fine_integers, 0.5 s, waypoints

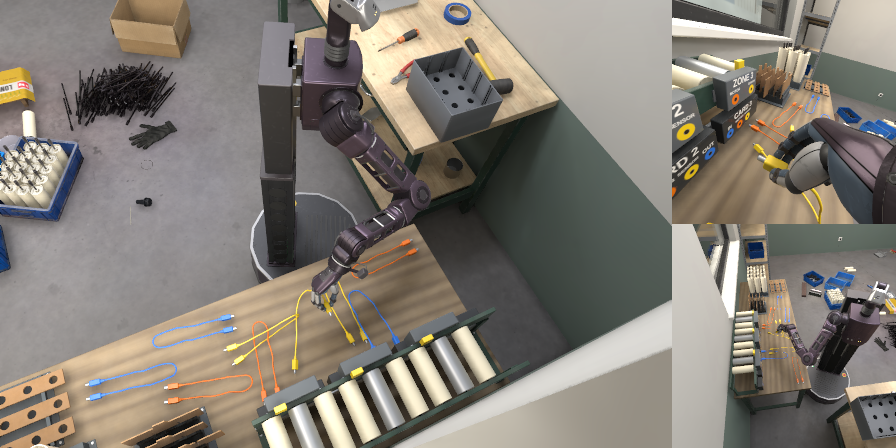R 54 -558 935, 17 -42 -89, -93 -37 0, 10, tips 13 29 104, 20 52 105, 6 51 105, -9 35 48, -18 34 43. Base. Camera -24 -1020 2232, 7 48 -87, 100 0 8
5427,-55841,93535,23381,-15818,5572,978,1294,2903,10410,1953,5160,10513,576,5123,10532,-865,3482,4774,-1786,3418,4335,0,0,0

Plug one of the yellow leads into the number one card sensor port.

5551,-55362,106025,21428,-17169,5837,0,1502,4890,9611,1834,4198,10100,492,4136,10107,-886,3503,4746,-1727,3344,4356,22,-4,-1
